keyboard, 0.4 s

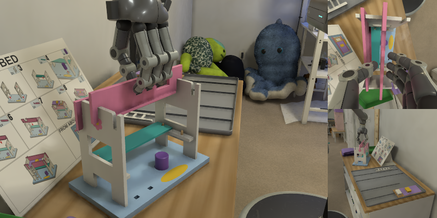R -47 190 616, 4 100 -3, 75 -5 -66, 23, tips 0 -24 176, 30 22 178, 0 22 178, -30 23 178. Base. Camera 429, 0 39 92, 100 -1 0

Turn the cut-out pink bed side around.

> f5 w1
